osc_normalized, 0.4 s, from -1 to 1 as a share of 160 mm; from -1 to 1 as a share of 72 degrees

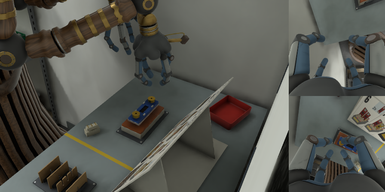R 479 -209 963, 18 1 -98, -89 -42 -17, 46, tips 0 -33 179, 33 0 179, 0 32 179, -32 0 179. L 431 48 973, 27 -14 -95, -29 -95 6, 108, tips 0 64 179, 64 0 179, 0 -64 179, -64 0 179. Base. Camera 246 -990 1485, 19 78 -60, 97 -22 2

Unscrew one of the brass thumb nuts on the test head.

[-0.098, -0.070, -0.257, -0.006, 0.113, 0.000, 0.58, 0.000, 0.011, 0.000, -0.020, 0.000, -0.009, 0.000, -0.020, -0.010, 0.020, 0.000, -0.010, 0.000, 0.000, 0.000, 0.000, 0.000, 0.000, -0.11, 0.000, 0.000, 0.000, 0.000, 0.000, 0.000, 0.000, 0.000, 0.000, 0.000, 0.000, 0.000, 0.000, 0.000, 0.000]
